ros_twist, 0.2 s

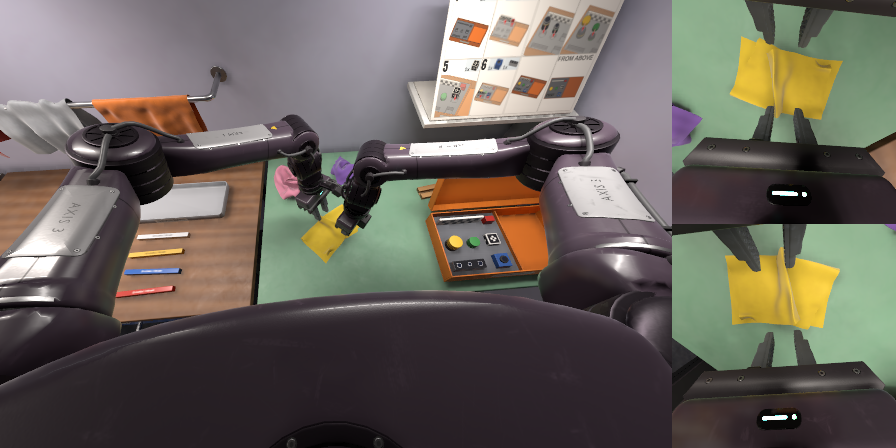R 431 -77 92, 8 10 -99, 76 -65 0, 28. L 491 2 93, -10 -13 -99, -76 65 -1, 28. Base. Head -6 62. Camera 121 -8 709, 47 -5 -88, -10 -99 0

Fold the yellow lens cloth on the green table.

right_twist: {linear: {x: 0.018, y: -0.038, z: -0.007}, angular: {x: 0.00, y: 0.01, z: 0.68}}
right_gripper: {position: 0.028}
left_twist: {linear: {x: -0.041, y: 0.035, z: -0.006}, angular: {x: 0.01, y: 0.00, z: 0.69}}
left_gripper: {position: 0.028}
cmd_vel: {linear: {x: 0.000, y: 0.000}, angular: {z: 0.00}}
head: {pan: 0.00, tilt: 0.00}
